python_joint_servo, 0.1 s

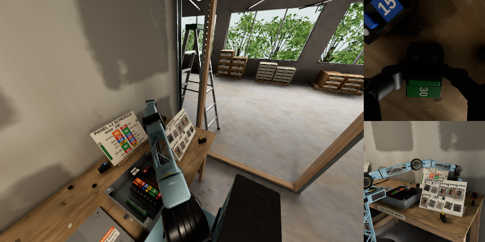R joints 35 74 -14 33 14 74 2, 796 -593 41, 0 0 -100, 71 -71 0, 43, tips 0 -35 175, 30 106 170, 0 32 177, -30 106 170. Torso joints 526. Base. Camera -12 127 836, 44 -70 -56, -84 -53 0
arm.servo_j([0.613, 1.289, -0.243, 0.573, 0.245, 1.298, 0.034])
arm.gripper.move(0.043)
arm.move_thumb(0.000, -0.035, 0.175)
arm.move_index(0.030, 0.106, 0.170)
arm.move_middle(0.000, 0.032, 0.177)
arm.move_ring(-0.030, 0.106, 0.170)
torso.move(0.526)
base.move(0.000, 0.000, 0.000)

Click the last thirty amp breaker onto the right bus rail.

arm.servo_j([0.596, 1.192, -0.243, 0.749, 0.242, 1.222, 0.011])
arm.gripper.move(0.028)
arm.move_thumb(0.000, -0.008, 0.166)
arm.move_index(0.030, 0.098, 0.175)
arm.move_middle(0.000, -0.008, 0.161)
arm.move_ring(-0.030, 0.098, 0.175)
